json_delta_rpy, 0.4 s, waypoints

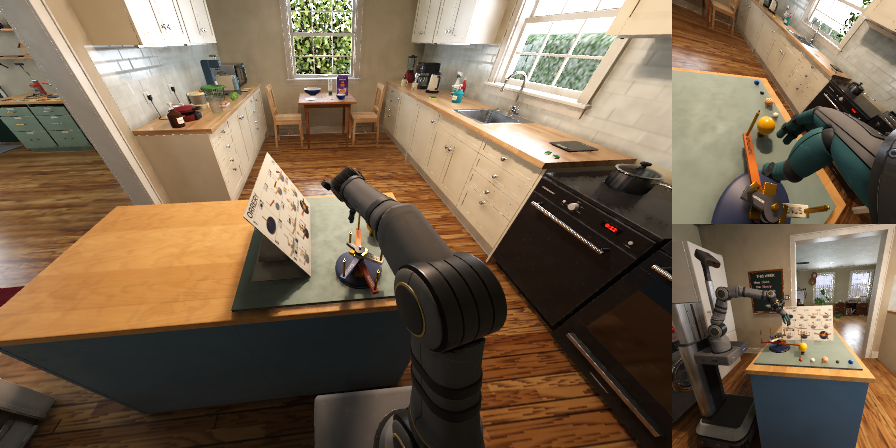R 569 36 1055, 22 14 -96, 58 -81 1, 39, tips 13 14 105, 20 65 105, 6 65 105. Base. Head -5 39. Camera 25 152 1478, 77 -7 -63, -9 -100 0

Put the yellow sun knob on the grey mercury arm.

{"arm": {"position": {"x": 0.9, "y": 0.1, "z": -0.2}, "thumb": {"thumb_x": -0.7, "thumb_y": -0.5, "thumb_z": 0.0}, "index": {"index_x": 0.0, "index_y": -0.2, "index_z": 0.0}, "middle": {"middle_x": 0.0, "middle_y": 0.2, "middle_z": 0.1}}, "base": {"forward": 58.8, "left": -2.1, "turn_left": 0.9}, "head": {"pan": 0.1, "tilt": 0.0}}
